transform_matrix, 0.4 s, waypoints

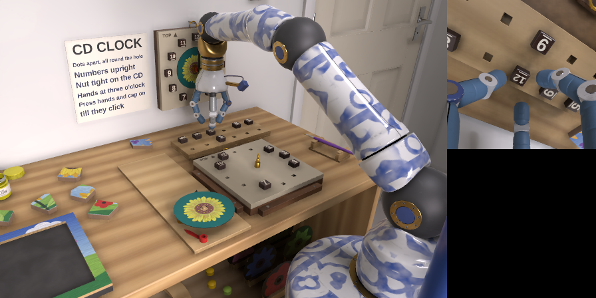R 658 -3 60, 0 1 -100, -1 100 1, 37, tips 0 -27 147, 23 13 146, -23 13 147. Base. Camera -166 559 489, 71 -53 -46, -58 -81 3
matrix: -1.000 -0.010 0.003 0.658 -0.010 1.000 0.006 -0.003 -0.003 0.006 -1.000 0.060; gripper: 0.037; thumb: 0.000 -0.027 0.147; index: 0.023 0.013 0.146; middle: -0.023 0.013 0.147
base: 0.000 0.000 0.000

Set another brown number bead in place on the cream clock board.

matrix: -1.000 -0.006 0.007 0.659 -0.006 1.000 0.007 -0.003 -0.007 0.007 -1.000 0.049; gripper: 0.035; thumb: 0.000 -0.026 0.147; index: 0.022 0.013 0.146; middle: -0.022 0.012 0.147
